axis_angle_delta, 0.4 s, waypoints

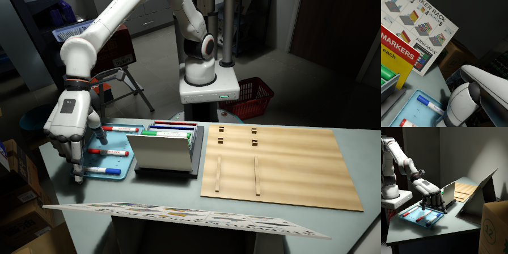R 681 -353 78, 13 -2 -99, 97 -18 13, 95, tips 22 -14 175, 22 142 178, 8 62 105, -14 57 94, -30 55 85. Base. Camera 1128 -48 593, -73 -2 -69, 4 100 -7

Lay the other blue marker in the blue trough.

position: 0.0 0.1 -2.6; rotation: 0.88 0.36 -0.31 0.1; gripper: 6.4; thumb: 0.0 2.6 0.1; index: -0.1 -1.5 0.0; middle: 0.0 0.0 0.0; ring: 0.0 0.0 0.0; little: 0.0 0.0 0.0
base: 0.0 0.0 0.0
